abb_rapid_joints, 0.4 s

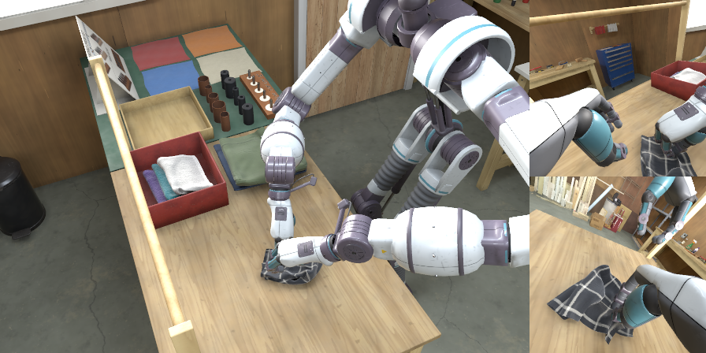R joints 54 15 -60 105 35 -68 3, 554 195 41, 1 2 -100, 45 89 3, 0, tips 22 52 153, 31 69 155, 5 61 154. L joints 65 84 -65 120 71 -28 34, 595 337 185, 2 -35 -94, -98 20 -9, 33, tips 21 -31 153, 30 -85 155, 6 -85 154. Torso joints 495. Base. Camera 868 1005 1221, -22 -67 -71, -94 35 -4
T_ROB_R: MoveAbsJ [53.6,15.4,-60.3,104.7,35.2,-67.6,2.5], vmax, fine, tool0;
T_ROB_R: g_MoveTo 0.0;
T_ROB_R: Set_thumb [22.5,51.6,153.5];
T_ROB_R: Set_index [30.7,69.4,154.9];
T_ROB_R: Set_middle [5.2,60.6,154.4];
T_ROB_L: MoveAbsJ [65.3,83.9,-65.4,119.8,70.6,-28.0,34.5], vmax, fine, tool0;
T_ROB_L: g_MoveTo 33.5;
T_ROB_L: Set_thumb [21.2,-31.1,153.1];
T_ROB_L: Set_index [29.6,-84.6,154.5];
T_ROB_L: Set_middle [5.7,-85.5,154.3];
Set_torso [494.6];
Set_base [0.0,0.0,0.0];

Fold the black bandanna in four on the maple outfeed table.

T_ROB_R: MoveAbsJ [54.3,16.3,-57.3,111.2,35.0,-69.7,5.8], vmax, fine, tool0;
T_ROB_R: Set_thumb [24.1,78.4,141.9];
T_ROB_R: Set_index [29.1,51.2,147.0];
T_ROB_R: Set_middle [6.5,51.7,149.2];
T_ROB_L: MoveAbsJ [65.3,83.8,-65.4,119.7,70.6,-28.0,34.5], vmax, fine, tool0;
T_ROB_L: g_MoveTo 33.2;
T_ROB_L: Set_thumb [21.6,-31.2,152.9];
T_ROB_L: Set_index [29.6,-84.8,154.6];
T_ROB_L: Set_middle [5.6,-85.4,154.3];
